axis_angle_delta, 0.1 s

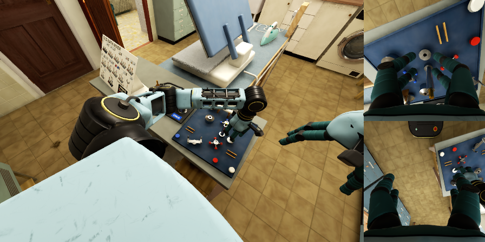R 411 -19 332, 0 0 -100, 0 100 0, 112, tips 19 -66 131, 19 66 131, -19 66 131, -19 -66 131. L 486 191 80, -1 0 -100, -100 6 1, 32, tips 19 24 131, 19 -24 131, -19 -24 131, -19 24 131. Base. Head 54 53. Camera 98 60 634, 35 48 -80, 81 -59 0

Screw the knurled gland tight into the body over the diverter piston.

right position: 0.0 0.0 0.0
left position: -0.1 0.1 -2.2; rotation: -0.61 -0.79 -0.10 0.4; thumb: 0.0 0.1 0.0; index: 0.0 -0.1 0.0; middle: 0.0 -0.1 0.0; ring: 0.0 0.0 0.0
base: 0.0 0.0 0.0
